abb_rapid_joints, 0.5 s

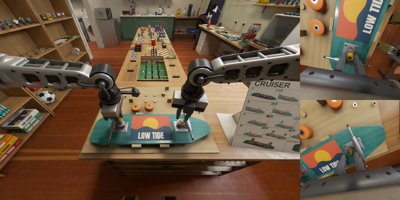R joints 106 40 -113 119 -85 74 88, 371 -138 123, 0 0 -100, -22 -98 0, 25. L joints 98 41 -106 119 -90 78 -11, 368 131 111, 0 0 -100, -100 -3 0, 24. Torso joints 458. Base. Head 0 45. Camera 121 0 474, 71 0 -71, 0 -100 0
T_ROB_R: MoveAbsJ [106.2,40.2,-112.7,118.8,-85.0,73.7,88.1], vmax, fine, tool0;
T_ROB_R: g_MoveTo 25.5;
T_ROB_L: MoveAbsJ [98.1,40.6,-105.9,119.0,-89.7,77.6,-10.9], vmax, fine, tool0;
T_ROB_L: g_MoveTo 24.4;
Set_torso [458.4];
Set_base [0.0,0.0,0.0];
Set_head [-0.1,45.0];

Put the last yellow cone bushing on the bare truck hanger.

T_ROB_L: MoveAbsJ [97.2,40.6,-105.9,118.9,-90.5,77.4,-26.7], vmax, fine, tool0;
T_ROB_L: g_MoveTo 19.9;
Set_base [0.2,0.1,0.0];
Set_head [-0.2,44.9];
